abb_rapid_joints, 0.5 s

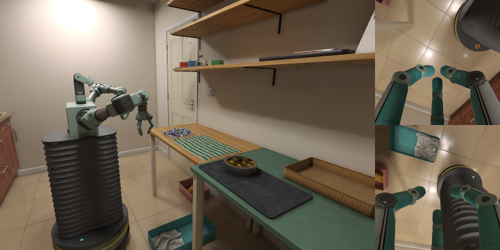R joints 133 62 -115 126 -102 109 38, 362 -295 187, 0 0 -100, -97 24 0, 45, tips 0 -31 146, 26 16 147, -27 15 147. L joints 140 58 -126 126 -96 100 -92, 364 296 180, 0 -1 -100, -49 -87 1, 12, tips 0 14 147, 12 -7 147, -12 -7 147. Torso joints 261. Base. Camera -20 -1527 546, 49 84 -24, 86 -51 1
T_ROB_R: MoveAbsJ [132.9,61.6,-114.9,125.5,-101.6,109.2,38.5], vmax, fine, tool0;
T_ROB_R: g_MoveTo 45.4;
T_ROB_R: Set_thumb [0.0,-30.7,146.5];
T_ROB_R: Set_index [26.5,15.6,146.6];
T_ROB_R: Set_middle [-26.6,15.3,146.7];
T_ROB_L: MoveAbsJ [140.0,58.3,-126.0,125.9,-96.3,100.2,-92.1], vmax, fine, tool0;
T_ROB_L: g_MoveTo 12.4;
T_ROB_L: Set_thumb [0.0,14.2,146.8];
T_ROB_L: Set_index [12.4,-6.9,147.0];
T_ROB_L: Set_middle [-12.2,-7.4,146.7];
Set_torso [261.0];
Set_base [0.0,0.0,0.0];

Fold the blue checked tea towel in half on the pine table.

T_ROB_R: MoveAbsJ [132.3,60.8,-114.9,124.8,-101.5,108.8,38.6], vmax, fine, tool0;
T_ROB_R: g_MoveTo 45.3;
T_ROB_R: Set_thumb [0.0,-30.5,146.4];
T_ROB_R: Set_index [26.2,15.4,146.5];
T_ROB_R: Set_middle [-27.1,15.0,146.4];
T_ROB_L: MoveAbsJ [139.6,58.3,-126.3,125.0,-96.4,100.0,-92.9], vmax, fine, tool0;
T_ROB_L: g_MoveTo 12.0;
T_ROB_L: Set_thumb [0.0,13.6,146.8];
T_ROB_L: Set_index [12.3,-6.8,147.0];
T_ROB_L: Set_middle [-11.9,-7.1,146.7];
Set_base [29.2,15.6,0.0];
